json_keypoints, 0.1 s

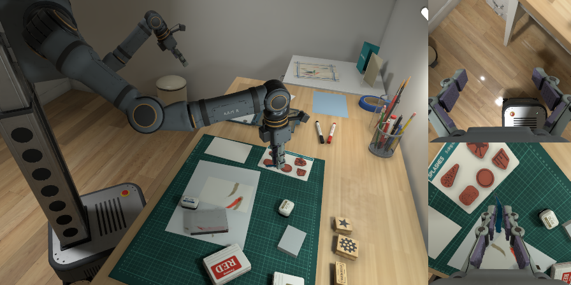R 585 -522 78, 18 -5 -98, -11 -99 3, 13. L 548 217 130, 50 0 -87, 0 -100 0, 106. Camera 131 -1028 646, 34 72 -61, 91 -42 1
{"right": {"points": [563.5, -515.7, 196.4, 586.5, -505.6, 77.8, 582.8, -538.6, 79.0]}, "left": {"points": [488.3, 217.0, 233.9, 548.5, 154.0, 130.1, 548.4, 280.0, 130.1]}}

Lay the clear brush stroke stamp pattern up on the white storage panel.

{"right": {"points": [583.7, -497.6, 193.6, 613.5, -492.7, 76.5, 604.9, -522.0, 77.0]}, "left": {"points": [488.3, 217.0, 233.9, 548.4, 153.9, 130.2, 548.4, 279.9, 130.0]}}
